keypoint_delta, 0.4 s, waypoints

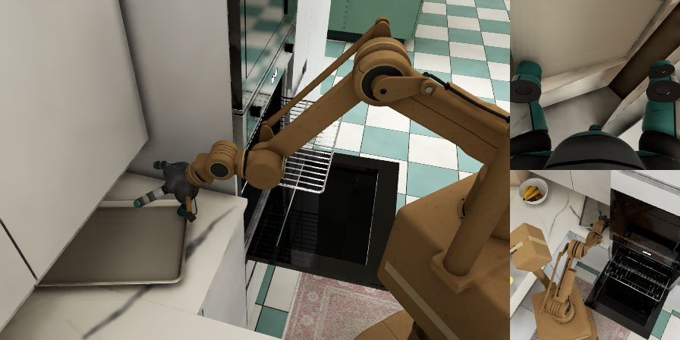R -245 791 778, -78 62 12, -61 -79 10, 133, tips 0 -80 120, 70 40 120, -70 40 120. Camera 874, 0 68 74, 100 0 0

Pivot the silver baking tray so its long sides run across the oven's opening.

R539497485517505495502518495t500496498i500500500
